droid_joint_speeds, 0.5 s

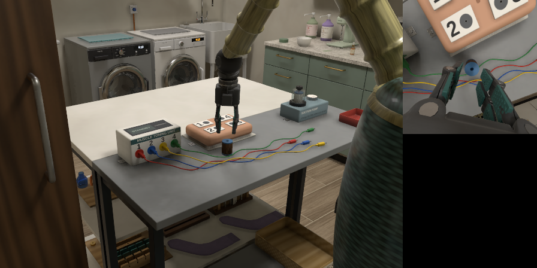R joints 150 -6 -17 116 21 -37 36, 655 -332 967, 2 -3 -100, -90 -43 0, 40. Torso joints 571. Base. Camera 82 774 1478, 48 -78 -40, -85 -52 0

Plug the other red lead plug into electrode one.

[0.04, 0.03, -0.31, 0.20, 0.15, 0.08, 0.28, 0.64, 0.000, 0.000, 0.000, 0.000]
